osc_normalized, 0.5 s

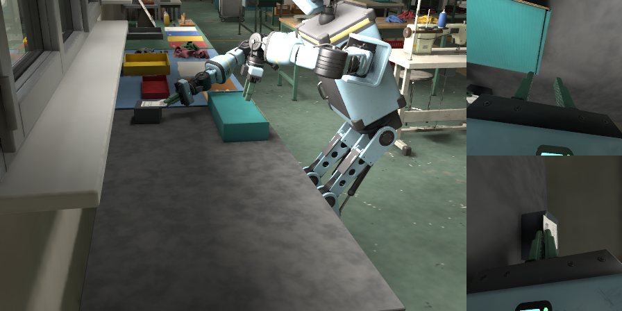R 804 -78 80, 84 43 -33, 29 14 94, 5. L 513 249 195, 24 0 -97, 2 100 1, 42. Base. Camera 893 1990 710, -17 -90 -40, -98 18 2

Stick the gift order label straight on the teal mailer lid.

[0.012, 0.000, 0.040, 0.000, 0.000, 0.000, 0.93, 0.000, 0.000, 0.000, 0.000, 0.000, 0.000, 0.24, 0.000, 0.000, 0.000]
